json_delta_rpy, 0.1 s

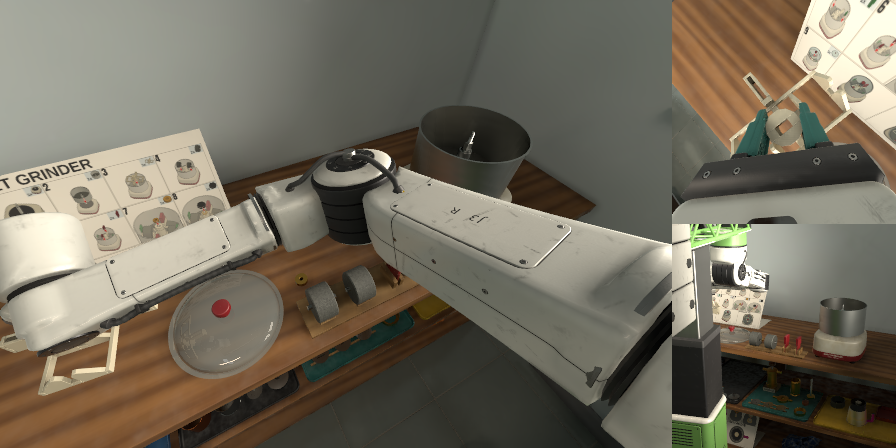R 925 364 975, 43 38 -82, 67 -75 0, 43. Base. Camera 503 146 1403, 51 -41 -75, -63 -78 0

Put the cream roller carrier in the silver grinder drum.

{"arm": {"position": {"x": -4.6, "y": -24.1, "z": 8.2}, "rotation": {"roll": -0.2, "pitch": 0.1, "yaw": -2.5}, "grip": 0.35}}
